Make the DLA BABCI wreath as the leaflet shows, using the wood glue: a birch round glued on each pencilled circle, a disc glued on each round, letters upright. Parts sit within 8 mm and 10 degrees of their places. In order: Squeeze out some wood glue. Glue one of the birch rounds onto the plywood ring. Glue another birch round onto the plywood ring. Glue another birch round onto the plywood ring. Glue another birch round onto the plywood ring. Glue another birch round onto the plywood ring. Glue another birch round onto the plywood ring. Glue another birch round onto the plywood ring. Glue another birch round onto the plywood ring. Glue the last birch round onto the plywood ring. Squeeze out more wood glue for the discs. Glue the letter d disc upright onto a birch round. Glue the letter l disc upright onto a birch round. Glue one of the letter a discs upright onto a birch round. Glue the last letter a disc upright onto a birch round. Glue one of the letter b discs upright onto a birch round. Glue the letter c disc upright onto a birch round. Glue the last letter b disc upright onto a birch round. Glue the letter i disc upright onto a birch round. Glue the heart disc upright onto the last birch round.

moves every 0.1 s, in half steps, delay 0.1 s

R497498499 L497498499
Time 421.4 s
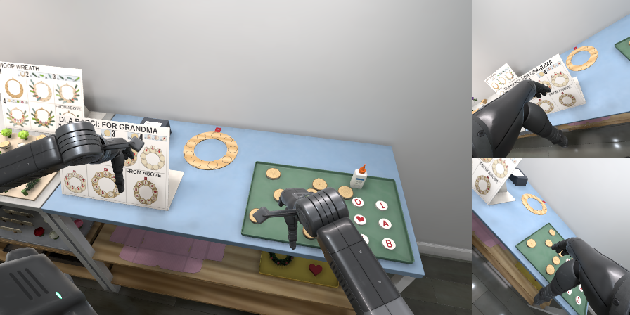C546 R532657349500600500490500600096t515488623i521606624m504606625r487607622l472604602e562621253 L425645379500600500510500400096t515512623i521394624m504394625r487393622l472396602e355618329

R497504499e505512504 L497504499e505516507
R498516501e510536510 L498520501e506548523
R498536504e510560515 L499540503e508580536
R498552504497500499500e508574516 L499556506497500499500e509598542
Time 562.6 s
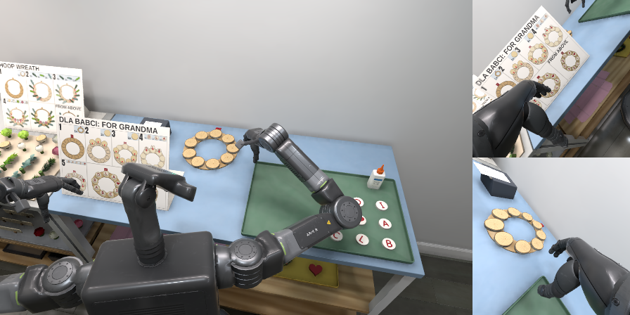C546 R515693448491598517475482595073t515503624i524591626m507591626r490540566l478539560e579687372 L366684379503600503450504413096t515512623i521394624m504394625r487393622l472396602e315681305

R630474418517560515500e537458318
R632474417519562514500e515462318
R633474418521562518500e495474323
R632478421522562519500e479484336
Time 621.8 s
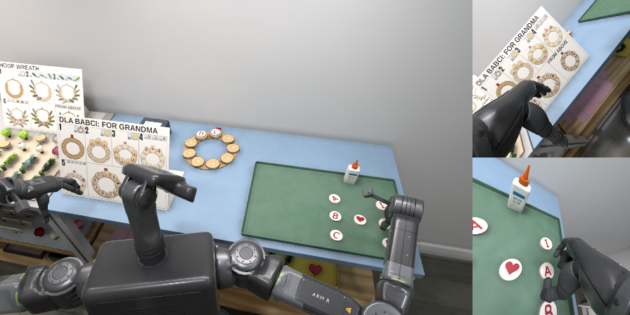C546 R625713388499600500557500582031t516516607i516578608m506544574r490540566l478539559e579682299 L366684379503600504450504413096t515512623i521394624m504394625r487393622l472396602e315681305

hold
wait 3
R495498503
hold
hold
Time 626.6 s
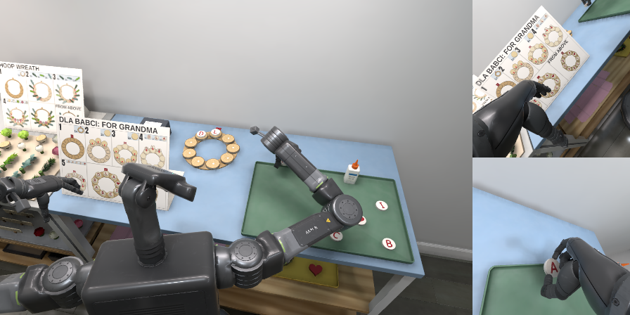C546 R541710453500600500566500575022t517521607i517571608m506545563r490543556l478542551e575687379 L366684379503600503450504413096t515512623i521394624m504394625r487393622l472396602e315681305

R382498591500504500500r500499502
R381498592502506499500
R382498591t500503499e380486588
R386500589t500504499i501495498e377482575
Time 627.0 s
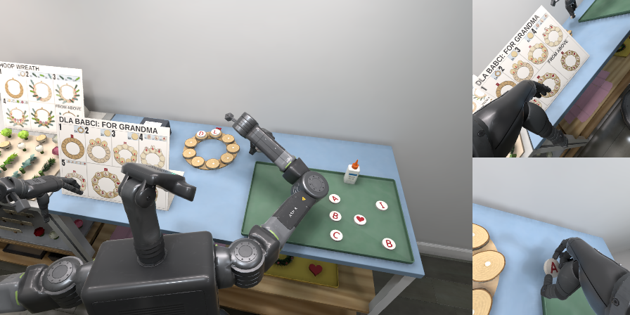C546 R518710471500600499569501572022t517521607i517571608m506544566r490542558l478541553e555688402 L366684379503600503450504413096t515512623i521394624m504394625r487393622l472396602e315681305

R393502585503502501500i501494498m500500499r500501499l500501499e376482562
R407504573t500505499m500501498r500501498e385486547
R423504561t500506498i501493498e398486534
R442502546m500501498l500500499
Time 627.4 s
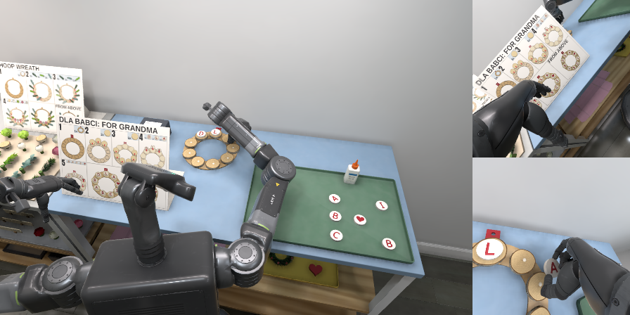C546 R496711487500600499570501571022t517521607i517571608m506544565r490542558l478541552e531684414 L366684379503600503450504413096t515512623i521394624m504394625r487393622l472396602e315681305

R463502531
R480500517r500501499
R494500509t500504499i501495498
Rt499502499i500496499m500499501r500500501
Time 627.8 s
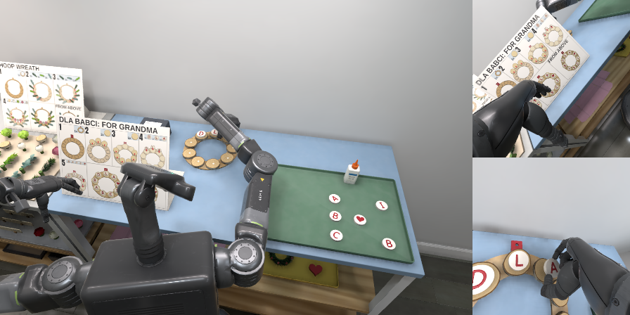C546 R486711494500600500570500571023t517521607i517571608m506545563r490543556l478541551e518682417 L366684379503600503450504413096t515512623i521394624m504394625r487393622l472396602e315681305

Rm500499502l501500501
Rm500499503r500499502l501499502
hold
hold
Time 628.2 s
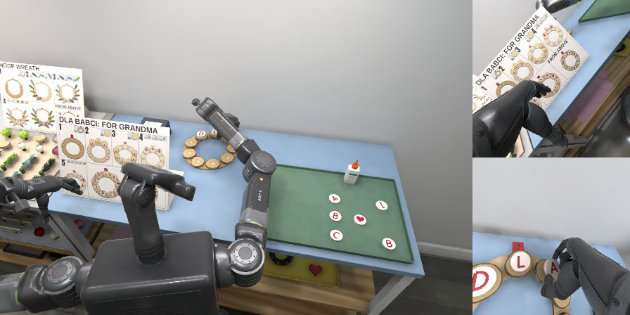C546 R486711495500600500570500571022t516521607i517571608m506544566r490542558l478541553e518682417 L366684379503600503450504413096t515512623i521394624m504394625r487393622l472396602e315681305

R505498497
hold
R504498495
R502498496
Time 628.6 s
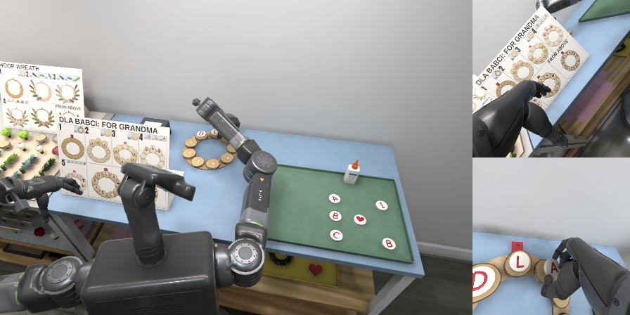C546 R487711494500600500570500571022t516521607i517571608m506544566r490542558l479540553e518683417 L366684379503600503450504413096t515512623i521394624m504394625r487393622l472396602e315681305

hold
hold
R500504500
R498512501
R498520501500498500500
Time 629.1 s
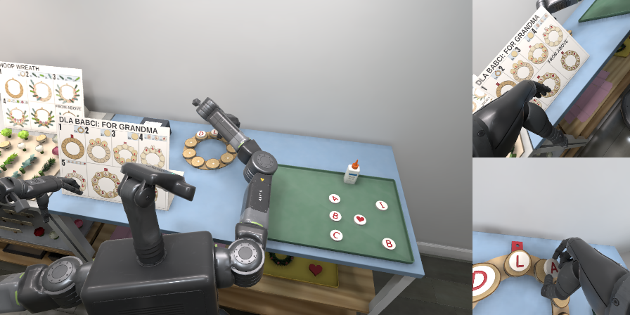C546 R487712494500600500570500571022t516521607i517571608m506544566r490542558l479540553e518683417 L366684379503600503450504413096t515512623i521394624m504394625r487393622l472396602e315681305

R500524500
R502522499
R502516499i501497499r500500501l500500501
R502508499t500501500i500499500r500500501l500500501
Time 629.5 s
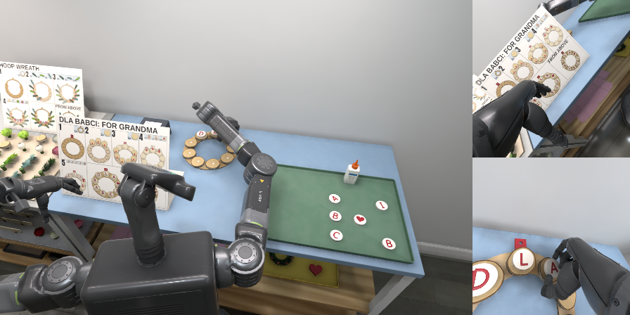C546 R486716495500600500570500572022t516521607i517571608m506544566r490542558l479540553e519685417 L366684379503600503450504413096t515512623i521394624m504394625r487393622l472396602e315681305

Rt500499500i500501500r500500499l500500499
Rt500498500i500501500r500500499l500500499
Rt500498500i500502500
Rt499497500i500503500
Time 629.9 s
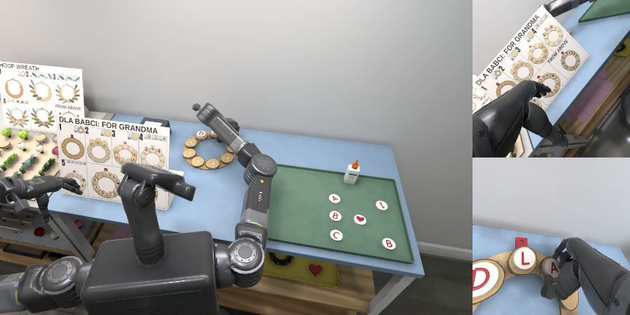C546 R486718495500600500570500572024t516520607i517573608m506544566r490542558l478540553e519686417 L366684379503600503450504413096t515512623i521394624m504394625r487393622l472396602e315681305

Rt499496500i499505499l500500501
Rt500498500m500500502r500500502
Rm500499504r500498503l501499503
Rm500499505r500499504l501499504
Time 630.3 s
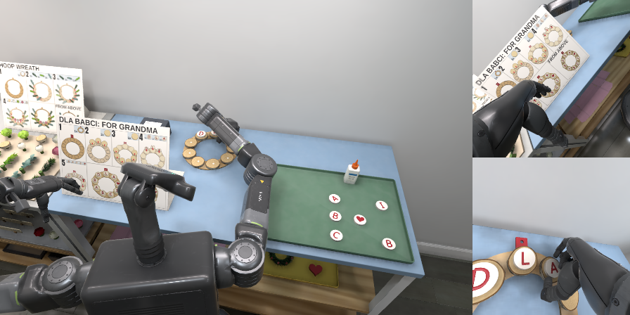C546 R486718495500600500570500572030t516516607i516578607m506544567r490542559l478540554e519686417 L366684379503600503450504413096t515512623i521394624m504394625r487393622l472396602e315681305

Ri500499500m500500505r500499505l501499504
Rl500500503
Rm500500502
Rr500500501l500500501
Rm500500501r500500501
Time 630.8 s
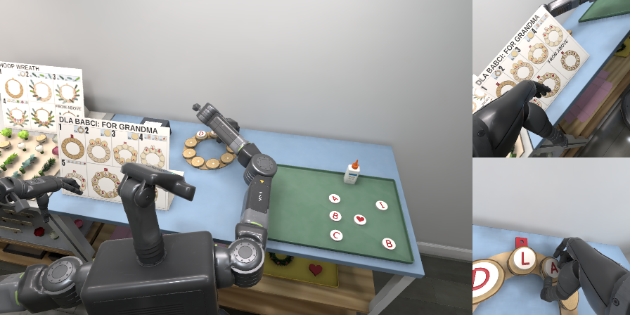C546 R486718495500600500570500572029t516517607i516577607m506543574r490540565l478539559e519686417 L366684379503600503450504413096t515512623i521394624m504394625r487393622l472396602e315681305

hold
R501490497
R502476496500498500500
R508460495500488500500t500499500i500501500
R518452491500474500500
R529460486500456500500
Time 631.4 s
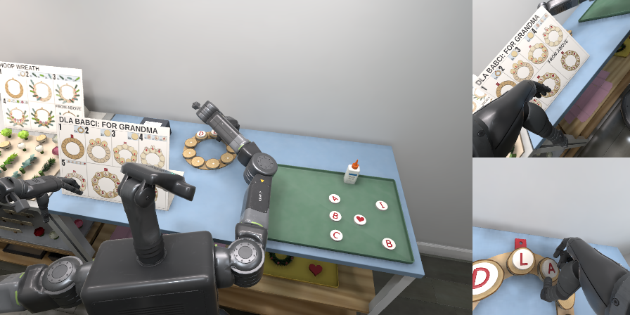C546 R486714494500600500568500574029t516516607i516577607m506544574r490540566l478539559e519684416 L366684379503600503450504413096t515512623i521394624m504394625r487393622l472396602e315681305

R539478483500440500500e588502475
R543494482500430500500e597510467
R545500481498426501500
R544500479498424501500
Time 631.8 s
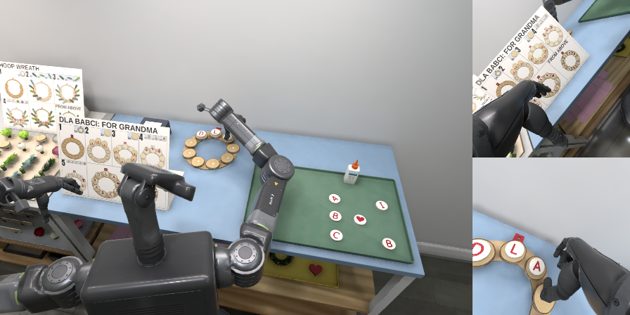C546 R494709492501600500531500595030t516516607i516578607m506544574r490540566l478539559e539685411 L366684379503600503450504413096t515512623i521394624m504394625r487393622l472396602e315681305

R545496478501424502500
R549496473501426502500
R557496466501426502500
R568498454498426501500
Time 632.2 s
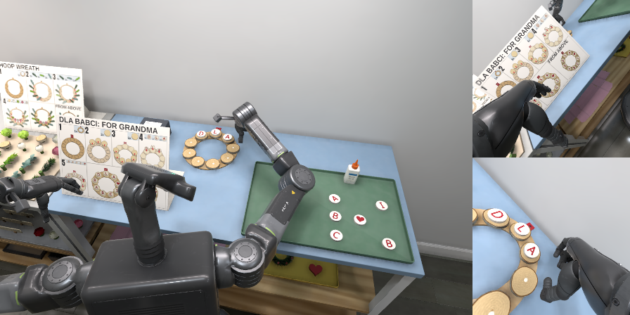C546 R502709487500600500482500598030t516516607i516578607m506544574r490540566l478539559e553689403 L366684379503600503450504413096t515512623i521394624m504394625r487393622l472396602e315681305

R583498440500426500500
R595498426500430500500
R605500412500438500500e572502426
R611500402498450501500
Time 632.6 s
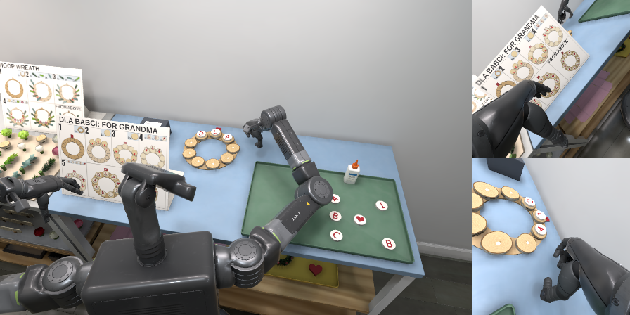C546 R516709478500600501443500582030t516516607i516578607m506544574r490540566l478539559e563691395 L366684379503600503450504413096t515512623i521394624m504394625r487393622l472396602e315681305

R612498396498462501500
R610500393497472499500
R607498392497480499500
R607498392497484499500
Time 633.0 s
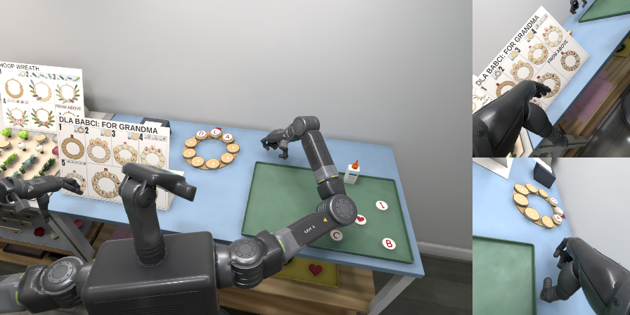C546 R537709459500600501422499563030t516516607i516578607m506544574r490540566l478539559e577690377 L366684379503600503450504413096t515512623i521394624m504394625r487393622l472396602e315681305

R607498392497486499500
R607502392497486499500
R607504392497488499500
R604506399498490501500
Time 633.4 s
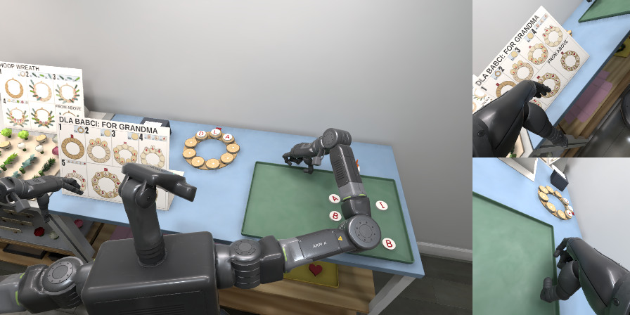C546 R559709439500600501416500554030t516516607i516578607m506544574r490540566l478539559e586685356 L366684379503600503450504413096t515512623i521394624m504394625r487393622l472396602e315681305

R603510404498492501500e508468415
R592512418
R574512434
R556510453
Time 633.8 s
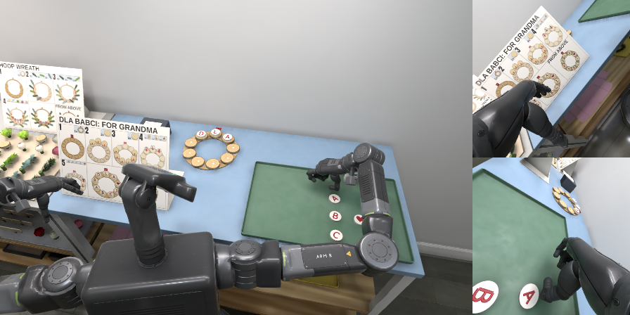C546 R578711421500600501413499549030t516516607i516578607m506544574r490540566l478539559e588678338 L366684379503600503450504413096t515512623i521394624m504394625r487393622l472396602e315681305

R538508467
R520504480
R508500490
hold
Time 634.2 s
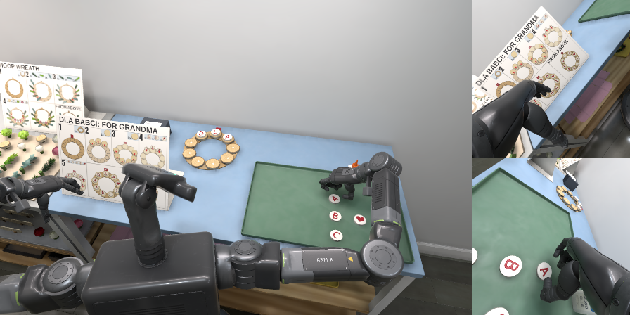C546 R587713414500600501413499549030t516516607i516578607m506544574r490540566l478539559e588676333 L366684379503600503450504413096t515512623i521394624m504394625r487393622l472396602e315681305

R500498500
hold
R500500500
R500510500
R500522500
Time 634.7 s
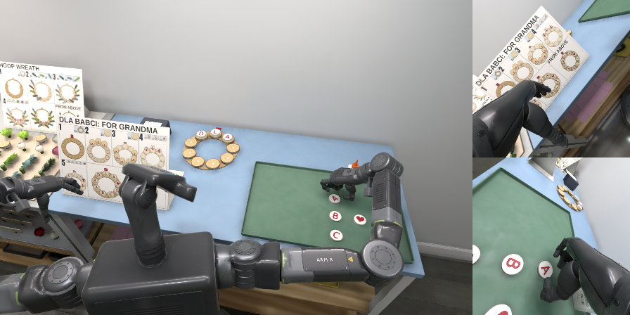C546 R588713414500600500413500549030t516516607i516578607m506544574r490540566l478539559e588676333 L366684379503600503450504413096t515512623i521394624m504394625r487393622l472396602e315681305

R502530499
R501528497
R499522498
R497514499t500502499i500497500
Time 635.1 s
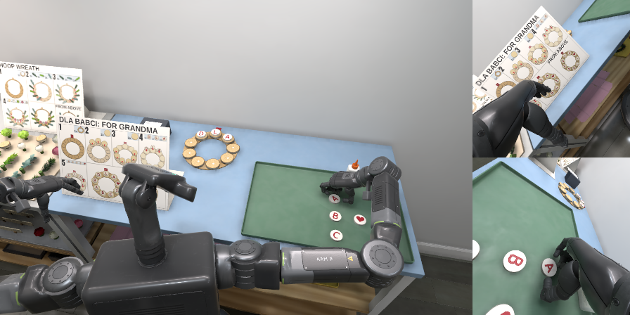C546 R588718414500600500413500549030t516516607i516578607m506544574r490540566l478539559e588676333 L366684379503600503450504413096t515512623i521394624m504394625r487393622l472396602e315681305

Rt500505499i500495500
R500502500
Rt501505500i501495500
Ri501495500
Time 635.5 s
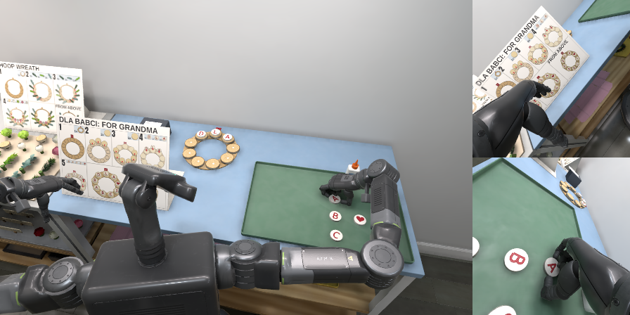C546 R588721414500600500413500549024t516520606i516574607m506544574r490540566l478539559e588676332 L366684379503600503450504413096t515512623i521394624m504394625r487393622l472396602e315681305

Rt500499500i500499500
Rt500501499i500498499m500500499r500500499
Rt500504499i501496498m500500497r500500497l501500497
Rt500505499i501495498
Rt500506499i501493498m500500497r500500497
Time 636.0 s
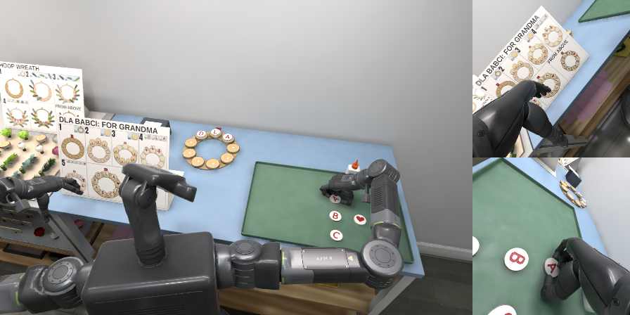C546 R588721414500600500413500549022t516521606i517572607m506544573r490541565l479539558e588676332 L366684379503600503450504413096t515512623i521394624m504394625r487393622l472396602e315681305

Rm500500497r500500497l501501498
Rt500506499m500500497l501501498
Ri501494499m500500497r500500497l500500498
Rm500500497l500500498
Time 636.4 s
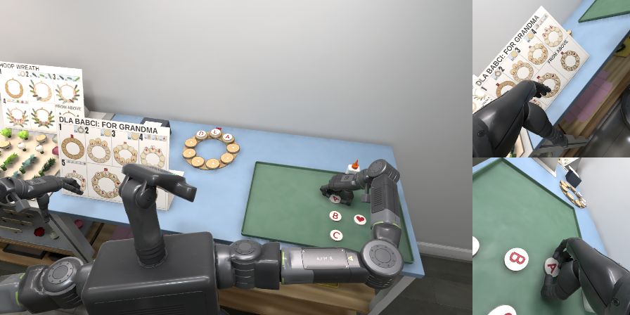C546 R588721414500600500413500549022t516521606i517571607m506544568r490540561l479540555e588676332 L366684379503600503450504413096t515512623i521394624m504394625r487393622l472396602e315681305

Rm500500497r500501497l500500498
R497498499
R496498500m500500497l500501498
Rt501506498m500501498r499501498l500501499
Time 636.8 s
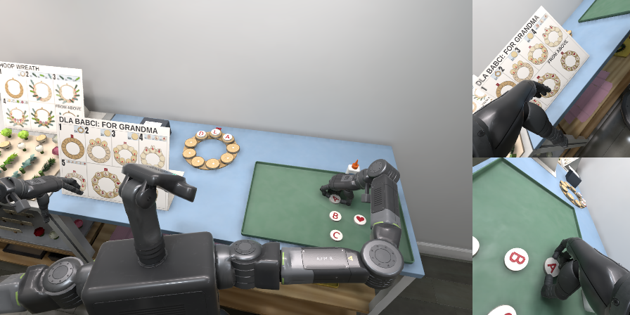C546 R588721414500600500413500549022t516521606i517571608m506544565r490541558l479540553e588676332 L366684379503600503450504413096t515512623i521394624m504394625r487393622l472396602e315681305

hold
Rm500501499r500501499l500501499
hold
hold
